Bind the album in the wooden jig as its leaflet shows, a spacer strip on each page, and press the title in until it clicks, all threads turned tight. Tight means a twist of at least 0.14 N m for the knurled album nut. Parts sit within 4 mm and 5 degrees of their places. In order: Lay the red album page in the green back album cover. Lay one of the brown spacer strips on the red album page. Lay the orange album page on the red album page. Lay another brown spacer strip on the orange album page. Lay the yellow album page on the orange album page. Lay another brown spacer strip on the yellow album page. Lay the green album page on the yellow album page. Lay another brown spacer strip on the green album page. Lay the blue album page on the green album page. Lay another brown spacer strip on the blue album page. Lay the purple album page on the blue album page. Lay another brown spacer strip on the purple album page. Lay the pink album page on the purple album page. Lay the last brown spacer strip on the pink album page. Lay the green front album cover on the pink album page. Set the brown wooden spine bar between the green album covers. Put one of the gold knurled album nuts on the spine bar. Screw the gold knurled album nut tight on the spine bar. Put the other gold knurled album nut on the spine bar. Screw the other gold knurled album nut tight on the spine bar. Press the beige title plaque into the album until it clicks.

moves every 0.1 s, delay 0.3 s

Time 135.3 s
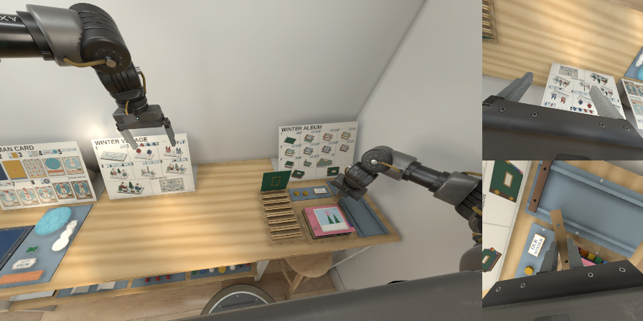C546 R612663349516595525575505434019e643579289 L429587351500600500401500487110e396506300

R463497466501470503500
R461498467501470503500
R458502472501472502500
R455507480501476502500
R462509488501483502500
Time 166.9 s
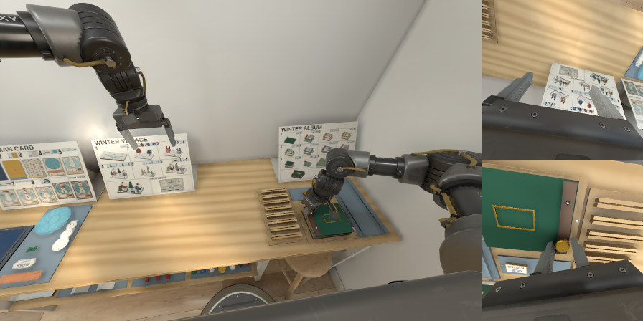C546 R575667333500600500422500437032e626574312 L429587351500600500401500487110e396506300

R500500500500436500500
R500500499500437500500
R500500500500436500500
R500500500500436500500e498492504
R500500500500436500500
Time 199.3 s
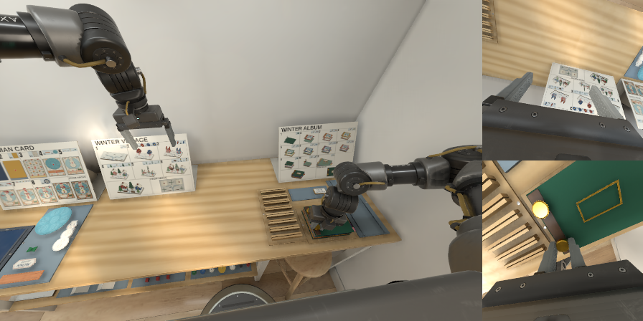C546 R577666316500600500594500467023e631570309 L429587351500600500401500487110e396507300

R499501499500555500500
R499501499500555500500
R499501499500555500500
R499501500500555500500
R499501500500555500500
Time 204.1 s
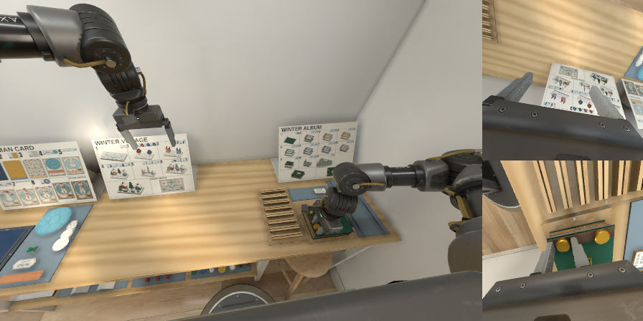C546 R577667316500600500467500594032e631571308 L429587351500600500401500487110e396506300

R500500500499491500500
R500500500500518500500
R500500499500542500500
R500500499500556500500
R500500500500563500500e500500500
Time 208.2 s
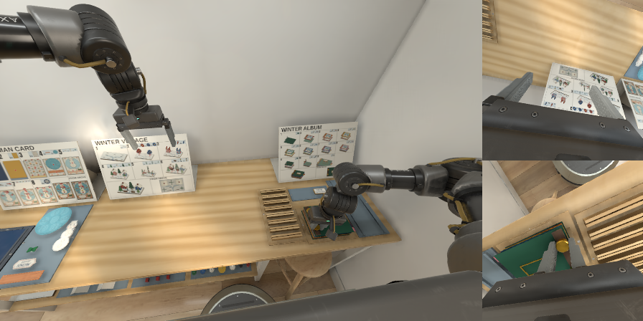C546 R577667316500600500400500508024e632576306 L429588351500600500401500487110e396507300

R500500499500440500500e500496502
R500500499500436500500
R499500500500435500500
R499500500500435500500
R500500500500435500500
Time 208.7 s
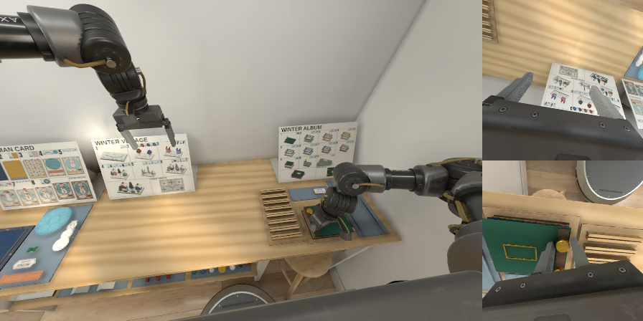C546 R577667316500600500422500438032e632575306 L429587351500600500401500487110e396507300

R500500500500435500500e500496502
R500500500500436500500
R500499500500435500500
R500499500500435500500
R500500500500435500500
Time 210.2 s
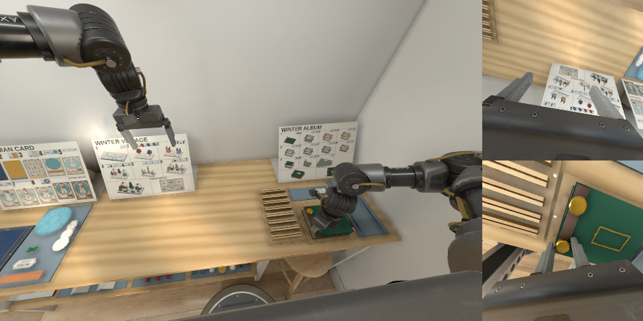C546 R577667316500600500564500577032e631572308 L429587351500600500401500487110e396507300

R500500500500435500500
R500500500500436500500
R500500500500442500500
R500500500500454500500
R500500500500477500489
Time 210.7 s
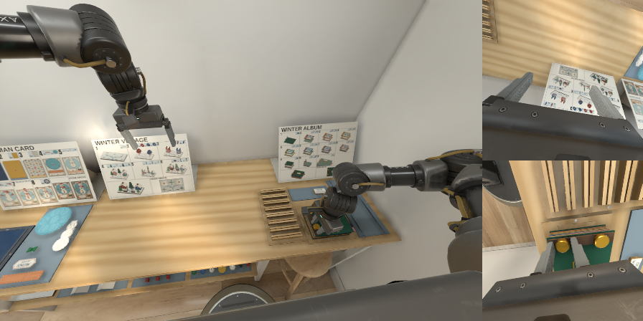C546 R577667316500600500458500591032e631571308 L429587351500600500401500487110e396507300

R500500499500505500500
R500500499500531500500e500498501
R500500500500550500500
R500500500500560500500
R500500500500564500500
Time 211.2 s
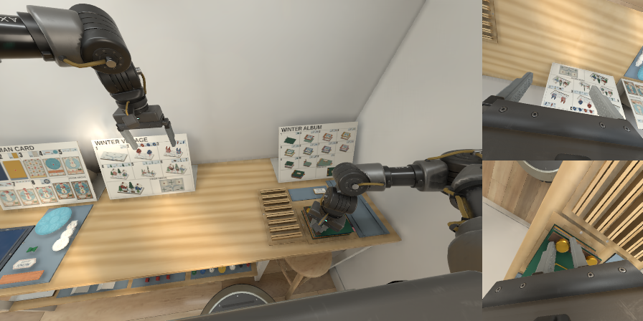C546 R577667316500600500425500567024e631571308 L429587351500600500401500487110e396507300

R500500500500564500500
R500500500500565500500e502500499
R500500500500566500500
R500500500500565500500
R500500500500565500500
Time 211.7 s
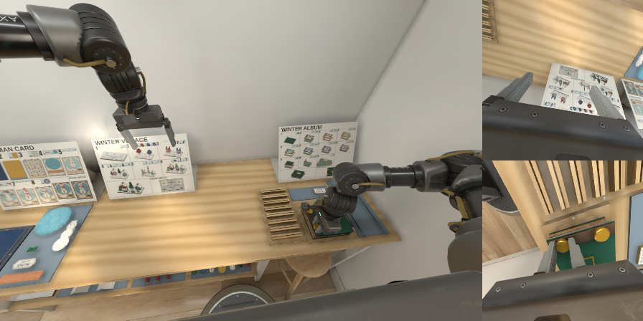C546 R577667316500600500519500598024e631572308 L429587351500600500401500487110e396506300

R500500500500565500500e500500500
R500500500500566500500
R500500500500565500500
R500500500500565500500
R500500500500565500500
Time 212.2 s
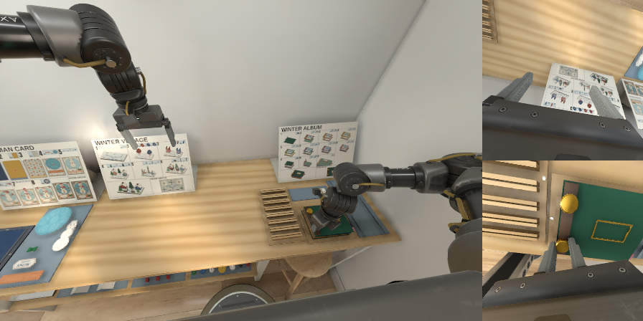C546 R577667316500600500597500525024e631573308 L429587351500600500401500487110e396507300

R500500500500565500500e500500500
R500500500500565500500
R500500500500565500500
R500500500500565500500
R500500500500565500500e499501500
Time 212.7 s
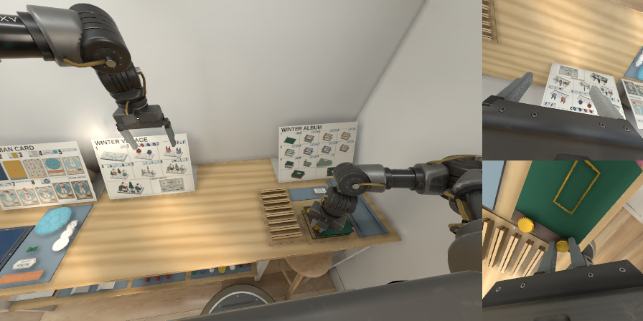C546 R577667316500600500565500424024e632574307 L429587351500600500401500487110e396507300

R500500500500565500500
R500500500500565500500
R500500500500565500500
R500500500500565500500e500500500
R500500500500565500500
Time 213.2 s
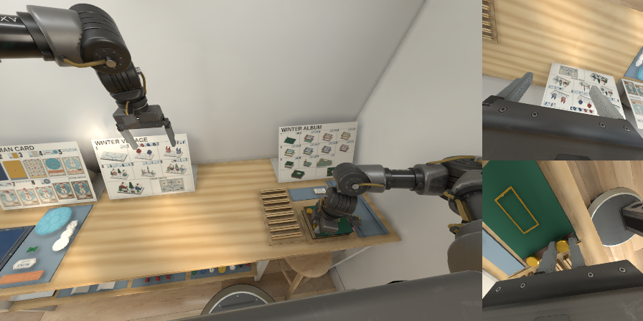C546 R577667316500600500459500409024e632575306 L430587351500600500401500487110e396507300

R500500500500558500500
R500500500500546500500
R500500500500530500500
R500500500500515500500
hold
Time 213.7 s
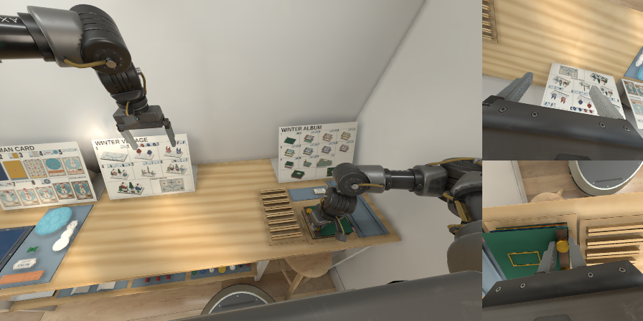C546 R577668316500600500400500491024e632576306 L429588351500600500401500487110e396507300

hold
hold
R500500500500487500510
R500500500500473500508
R500500500500456500500e500497502
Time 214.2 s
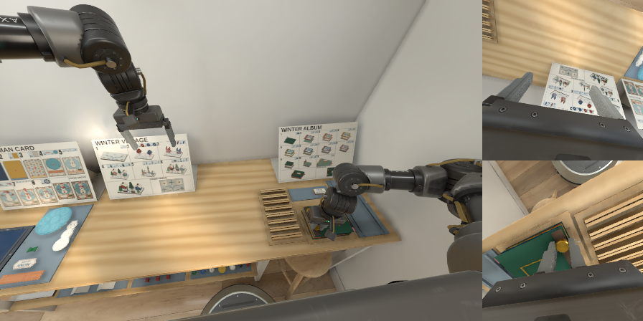C546 R577668316500600500401500511024e632576306 L429588351500600500401500487110e396507300

R500500499500444500500
R500500499500436500500
R500500500500435500500
R500500500500435500500e499496502
R500500500500436500500
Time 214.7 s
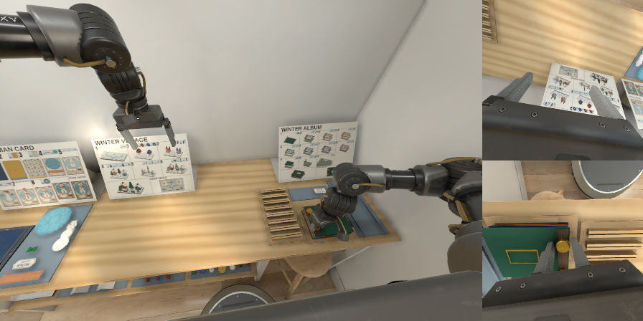C546 R577667316500600500415500448032e632575306 L429587351500600500401500487110e396506300

R499500500500436500500
R500500500500435500500
R500500500500434500500
R501500500500435500500e499496502
R500500499500435500500
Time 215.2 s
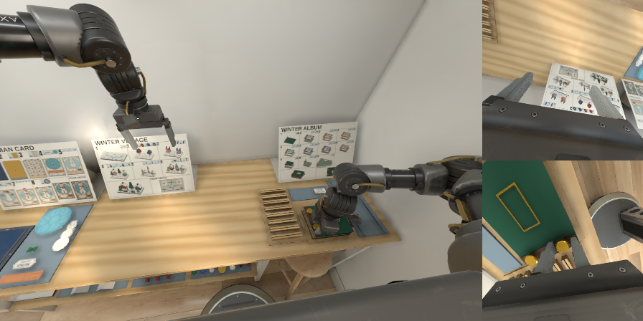C546 R577668316500600500509500400032e632574307 L430587351500600500401500487110e396507300

R500499500501435500500
R499499500501435500500
R500500500500435500500e499497502
R500500500500435500500
R500500500500435500500
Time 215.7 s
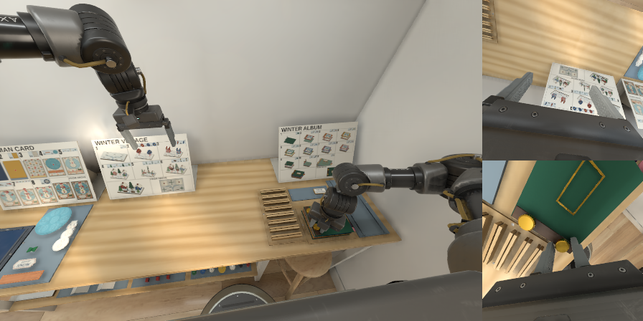C546 R577667316500600500594500466032e632574307 L429588351500600500401500487110e396507300

R500500500500435500500
R500500500500435500500e499496502
R500500500500436500500
R500499500500435500500
R500500499500435500500
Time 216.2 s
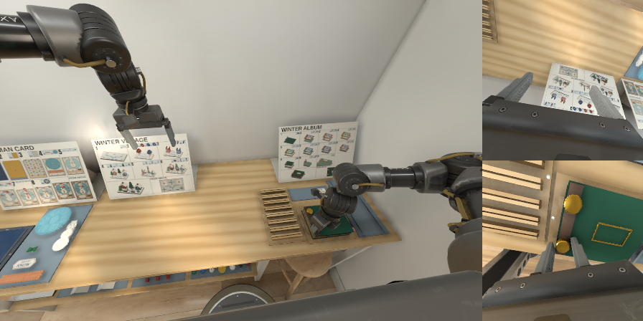C546 R577668316500600500572500570032e631572308 L429587351500600500401500487110e396506300

R500500499500435500500
R500500500500435500500e500498501
R500500500500437500500
R500500500500447500500
R500500500500463500489
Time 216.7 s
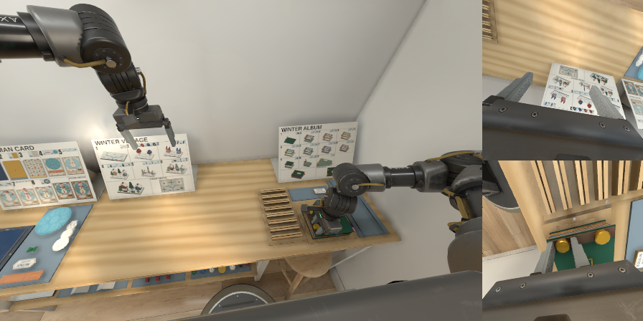C546 R577668316500600500469500595032e631572308 L429587351500600500401500487110e396507300

R500499500500491500500
R500499500500517500500e499498501
R500500500500541500500
R500500500500556500500
R500500500500564500500
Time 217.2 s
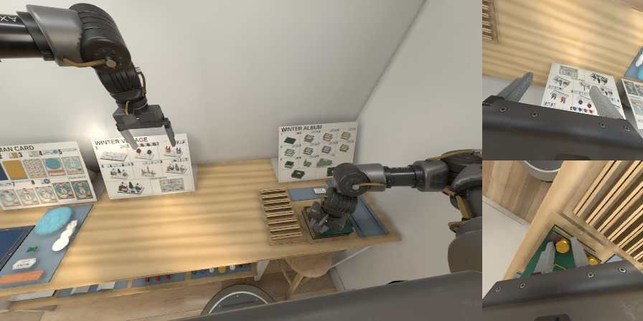C546 R577667316500600500422500562025e631571308 L429587351500600500401500487110e396506300

R500500500500565500500e500501500
R500500500500565500500
R500500500500565500500
R500500500500565500500
R500500499500565500500e500500500
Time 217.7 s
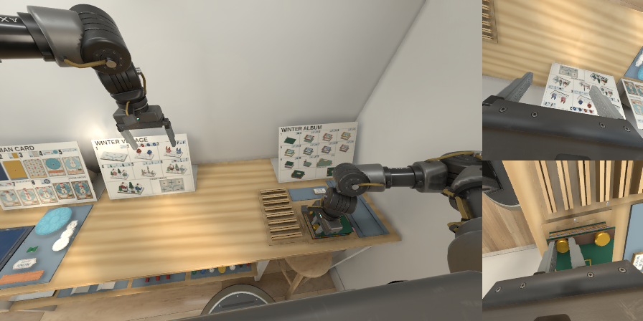C546 R577668316500600500509500600024e631572308 L429588351500600500401500487110e396507300

R500500499500565500500
R500500499500565500500
R500500500500565500500
R500500500500564500500
R500500500500565500500e502501499
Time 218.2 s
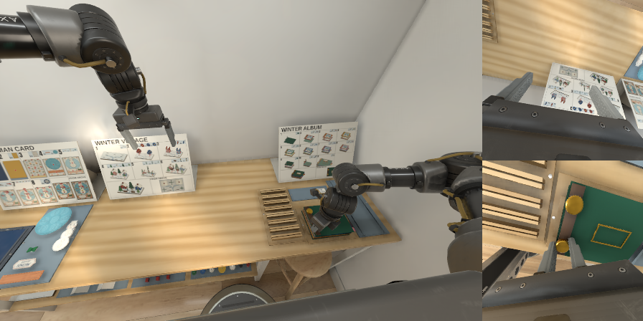C546 R577668316500600500594500535024e631573307 L429588351500600500401500487110e396507300

R500500500500566500500
R500500500500565500500
R500500500500565500500e499500500
R500501500500564500500
R500501500500564500500
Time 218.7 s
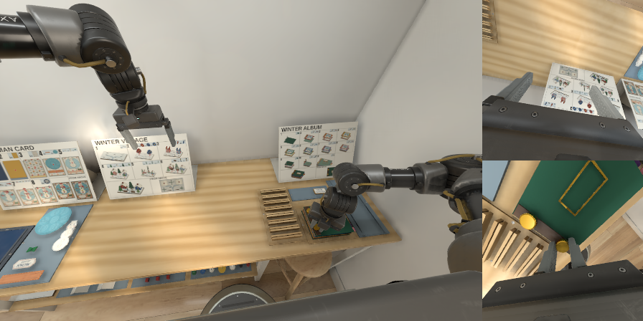C546 R577667316500600500573500431024e632574307 L429587351500600500401500487110e396506300

R500501500500565500500
R500501500500565500500e500501500
R500501500500565500500
R500501500500565500500
R500501500500566500500
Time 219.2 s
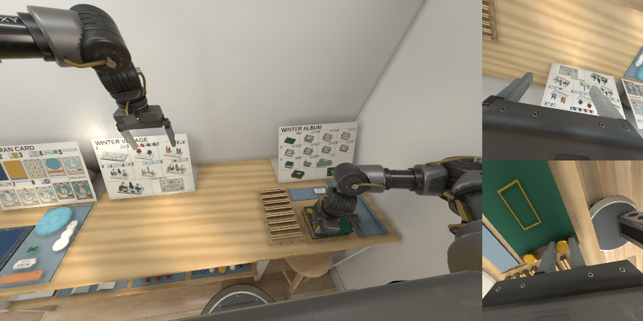C546 R577668316500600500470500405024e632575306 L430588351500600500401500488110e396507300

R500501500500563500500
R500501500500552500500e499500500
R500501500500539500500
R500501500500522500500
hold
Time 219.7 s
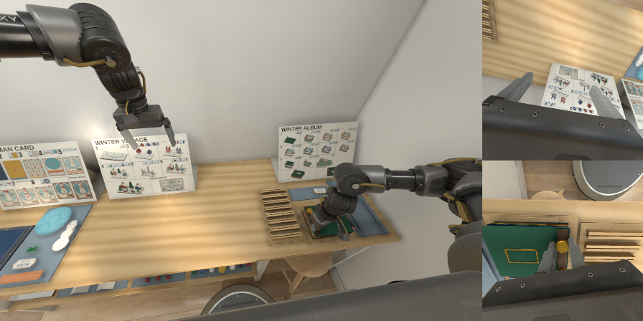C546 R577667316500600500401500484024e632576306 L429587351500600500401500487110e396506300

hold
hold
R500501500500487500510
R500501500500473500508
R500501500500455500500
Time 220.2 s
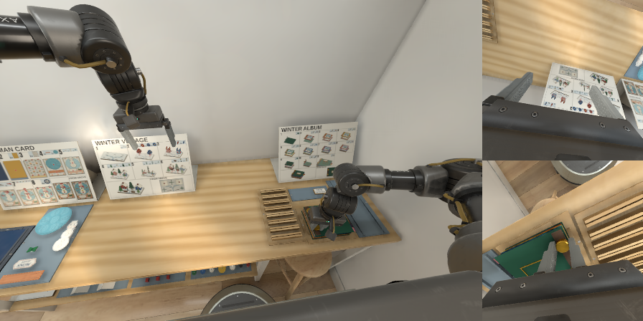C546 R577668316500600500401500511024e632576306 L430588351500600500401500488110e396507300

R500500500500443500500
R500499500500436500500e498496503
R500499500500436500500
R499500500500435500500
R500500500500435500500
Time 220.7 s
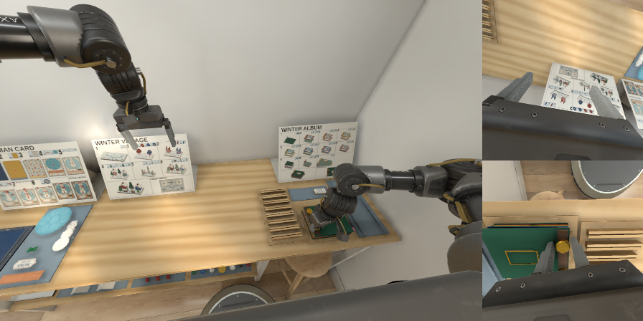C546 R577668316500600500415500448032e632576306 L429588351500600500401500487110e396507300

R500500500501435500500
R500500500501436500500e500496502
R500500499500435500500
R500499500500435500500
R500499500500435500500
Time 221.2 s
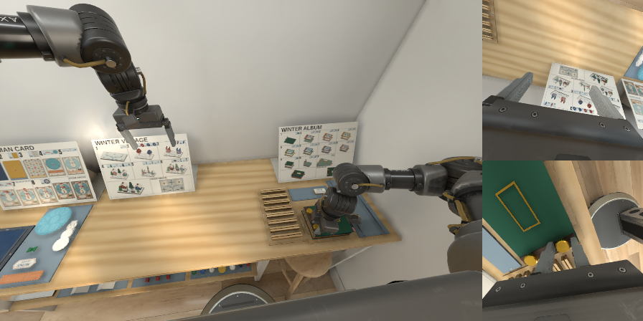C546 R577668316500600500510500400032e632575306 L429587351500600500401500487110e396507300

R500500500500436500500
R500500500500436500500e499497502
R500500500500437500500
R500500500501447500500
R500500499500463500489
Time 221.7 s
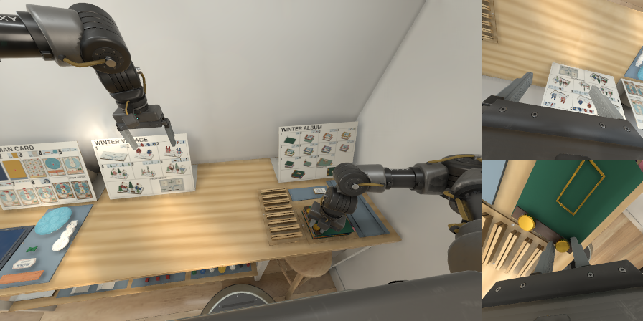C546 R577668316500600500594500465032e632574307 L429587351500600500401500487110e396506300

R500500500500490500500
R500500500500515500500
R500500500500537500500e500500500
R500500500500550500500
R500500500500557500500
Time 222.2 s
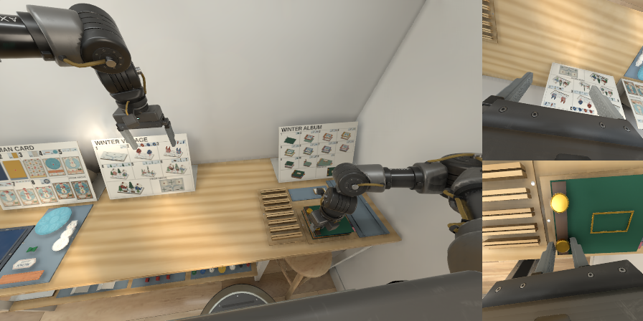C546 R577668316500600500597500523024e631573307 L429587351500600500401500487110e396506300

R500500500500558500500e500500500
R500500500500558500500
R500500500500558500500
R500500500500558500500
R500500500500558500500
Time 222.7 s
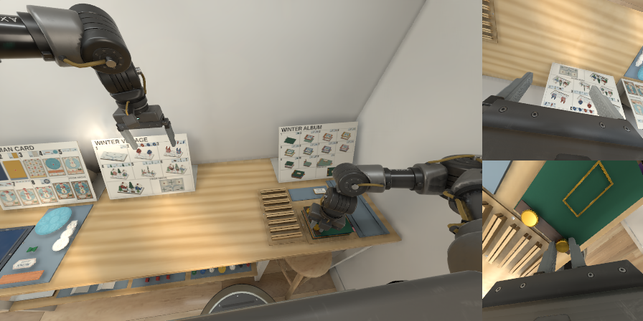C546 R577668316500600500580500440024e632574307 L429587351500600500401500487110e396507300

R500500500500559500500e500500500
R500500500500559500500
R500500500500558500500
R500500500500558500500
R500500500500558500500
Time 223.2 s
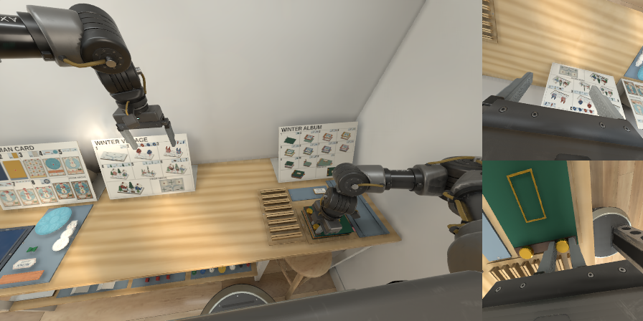C546 R577668316500600500492500400024e632575307 L429587351500600500401500487110e396507300

R500500500500555500500e499499501
R500500500500496500500
R500500500500474500500
hold
hold
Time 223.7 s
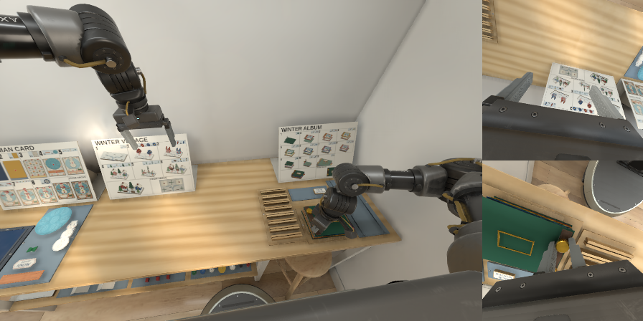C546 R577668316500600500416500446024e632575306 L429588351500600500401500487110e396507300

hold
R500500500500506500490
R500500500500512500500
R500500500500516500500
R500500500500517500500
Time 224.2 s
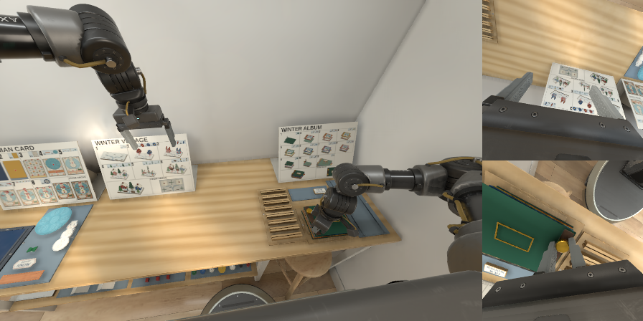C546 R577668316500600500432500426024e632575306 L429588351500600500401500487110e396507300

R500500500500517500500
R500500500500516500500
R500500500500511500500
hold
hold
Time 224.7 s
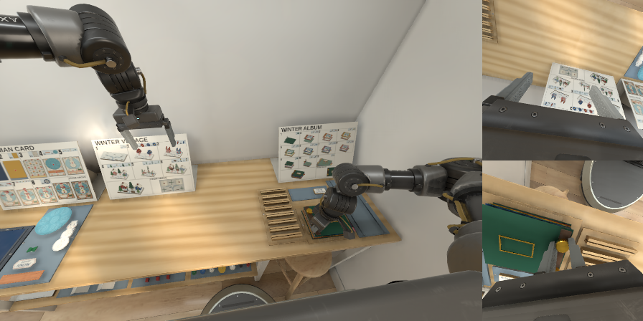C546 R577668316500600500416500446023e632576306 L429588351500600500401500487110e396507300

hold
R500500500500501500514
hold
hold
hold
R500500499500500500500
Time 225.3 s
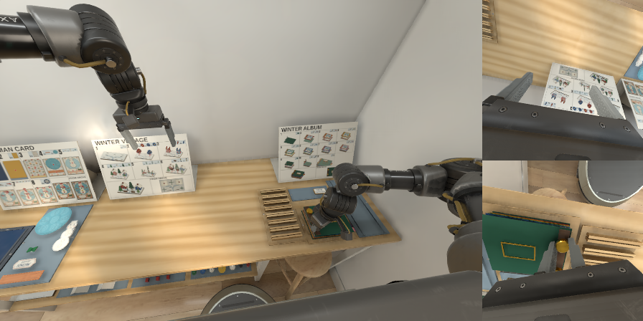C546 R577668316500600500412500452023e632576306 L429588351500600500401500487110e396507300

hold
R500494501500497500507
R500483505500491500500e500485505
R504479517500483500500e501478506
R511483532500476500500e502478504
R518491545500472500500
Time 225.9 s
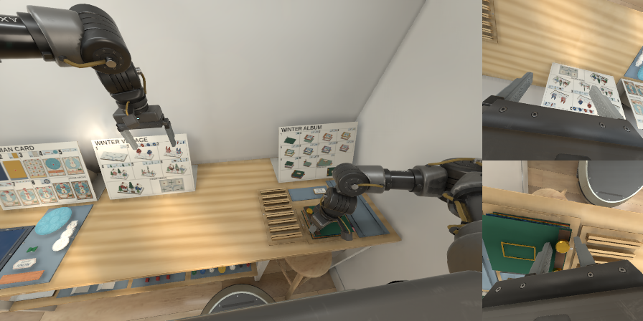C546 R577667316500600500413500450044e632574307 L429588351500600500401500487110e396507300

R522498551500472500500
R524503552500472500500
R525507551500471500500
R525511549501470500500
R526516548501469500500
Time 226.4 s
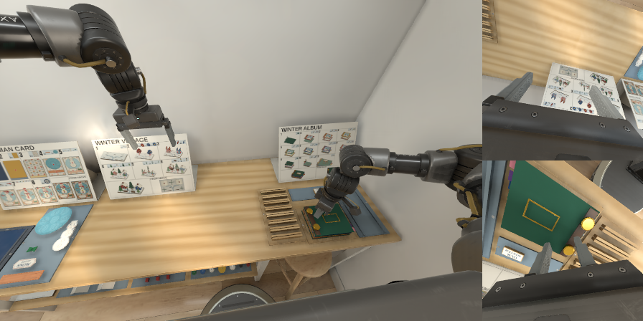C546 R584661335500600500442499419044e632567309 L429587351500600500401500487110e396507300

R525519545501470499500
R524520541501472499500
R518516532501478499500
R512511520501485500500
R506506510501492500500
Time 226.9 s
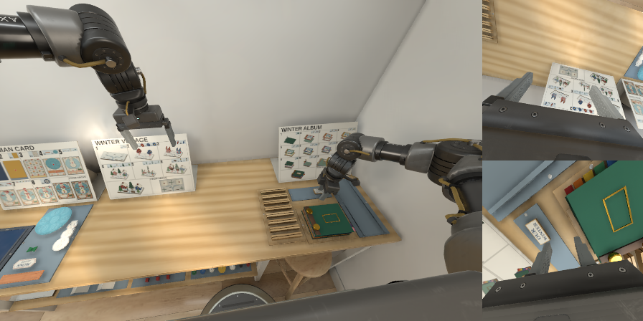C546 R597668359500600499489499401044e624569315 L429587351500600500401500487110e396507300

R503503504501496499500
R501501502
hold
R500500500500500500500
R500500500
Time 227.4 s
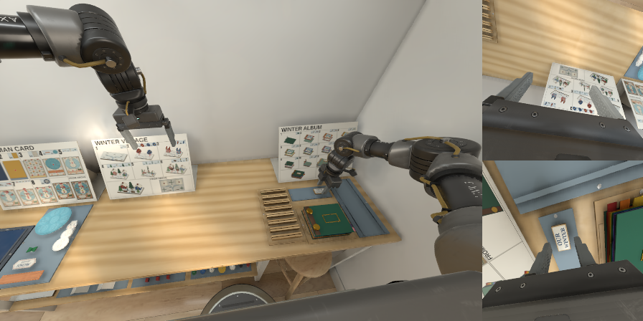C546 R601672367500600500509500400044e620571318 L429587351500600500401500487110e396507300

hold
R500501500
R500508500
R501514500e495505502
R501515500
R500510500
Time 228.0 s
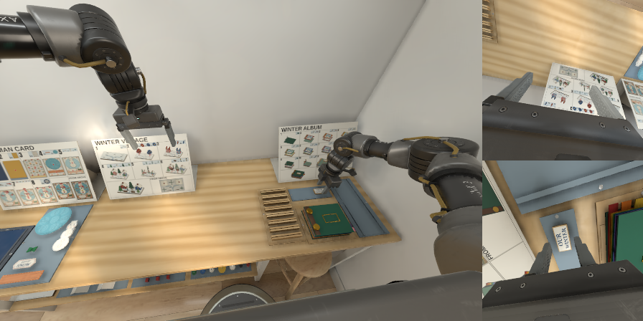C546 R602673367500600500509500400044e620571319 L429587351500600500401500487110e396507300

R500506500
R500503499
hold
R500501500
hold
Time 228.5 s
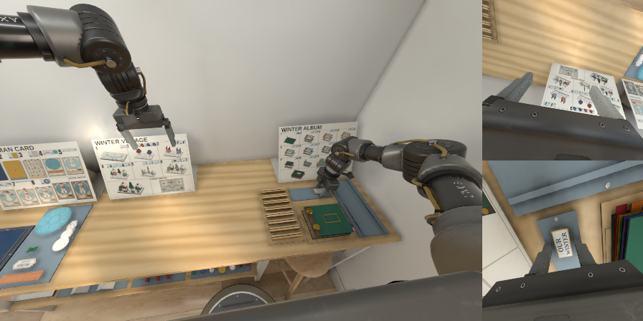C546 R602678367500600500509500400044e618574319 L429588351500600500401500487110e396507300

R500500500500500500460
R500499500500501500460
R500499500500501500460
R500500500500500500500
hold
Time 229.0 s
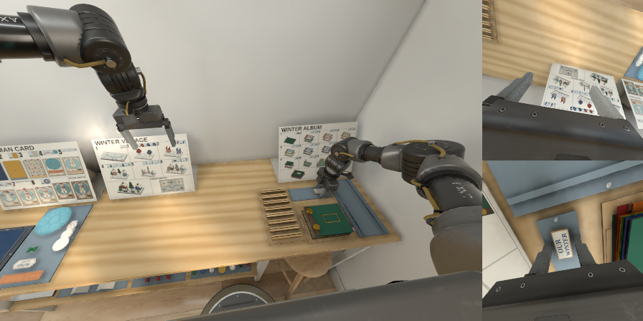C546 R602679367500600500509500400033e618574319 L429588351500600500401500487110e396507300

hold
R500493499
R501481497
R500469490
R498461479500499500500
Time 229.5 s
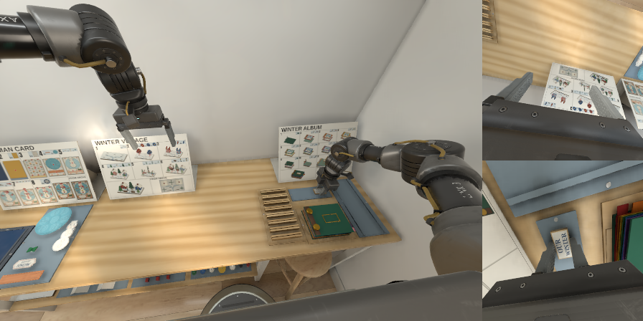C546 R602678367500600500508500400029e618573319 L429588351500600500401500487110e396507300

R497465465
R495479453499499501500
R493491445499499501500e528491473
R492498441e525495473
R492500444499499500500
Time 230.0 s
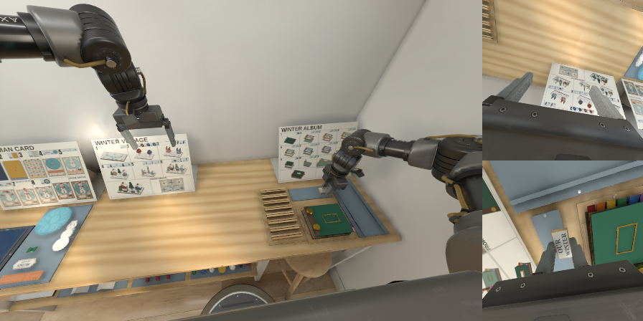C546 R601663355500600501509501400029e631564310 L430588351500600500401500487110e396507300

R493503449499499500500
R495506462
R498510478
R499510492
R500507498
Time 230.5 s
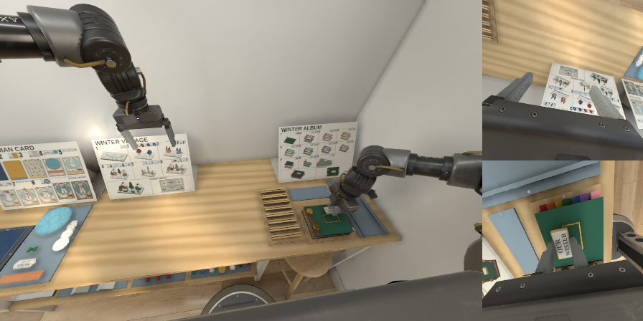C546 R597663329500600500511500401029e641564299 L429587351500600500401500487110e396507300

R500503500
hold
hold
R500502499501499500500
R500505499
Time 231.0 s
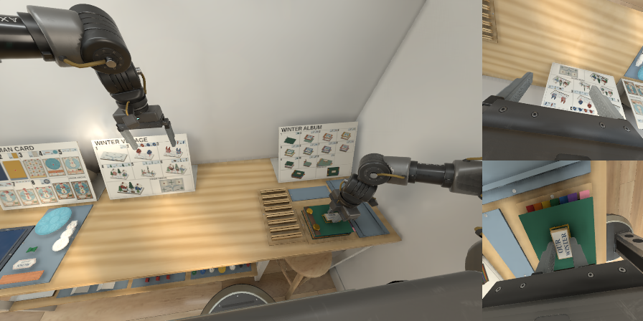C546 R597666327500600500511500401029e641566298 L429588351500600500401500487110e396507300

R500506500
R500505500
R500504500
R500505500
R500506500
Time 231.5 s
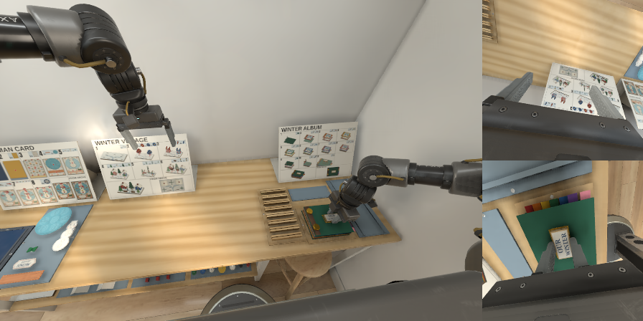C546 R597668327500600500512500401029e641567298 L429588351500600500401500487110e396507300

R500507500
R500509500
R500511500
hold
hold
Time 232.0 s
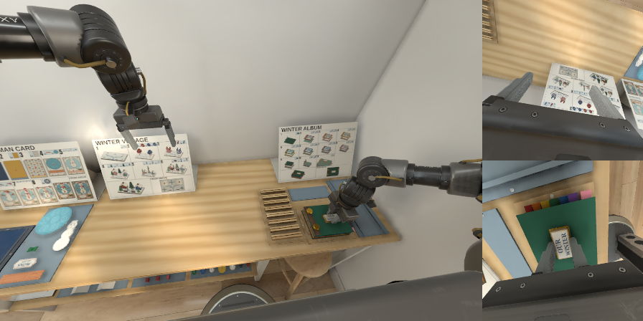C546 R597669327500600501512501401029e641567299 L430588351500600500401500487110e396507301

R501510499
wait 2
R501507499
R501504499
R501501499
R501499499499500500517
hold
